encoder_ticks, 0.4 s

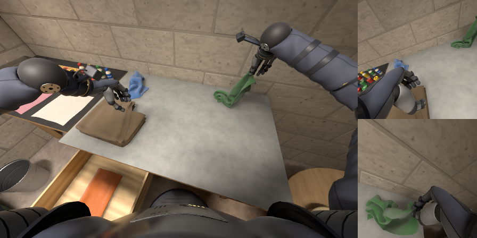R joints 90 51 -78 91 48 -90 73, 648 -349 1052, 10 -7 -99, 80 -59 12, 0, tips 16 39 124, 23 51 126, 8 49 126, -13 48 121, -28 49 110. L joints 98 75 -87 132 77 -62 60, 454 211 1036, -3 -29 -96, -99 11 0, 38, tips 15 -20 124, 21 -73 125, 4 -73 125, -12 -74 121, -28 -76 109. Torso joints 666. Base. Head 0 53. Camera 124 0 1369, 61 0 -80, 0 -100 0
3073,2627,1158,3088,2595,1028,2874,0,16,39,124,23,51,126,8,49,126,-13,48,121,-28,49,110,3160,2906,1056,3545,2926,1347,2734,38,15,-20,124,21,-73,125,4,-73,125,-12,-74,121,-28,-76,109,666,0,0,2048,2048,2647

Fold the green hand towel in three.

3127,2638,1200,3189,2644,990,2818,0,19,72,107,19,32,117,5,39,120,-13,48,121,-28,49,110,3157,2929,1073,3526,2979,1386,2739,38,15,-20,124,21,-73,125,4,-73,125,-12,-74,121,-28,-76,109,664,0,0,2048,2047,2647
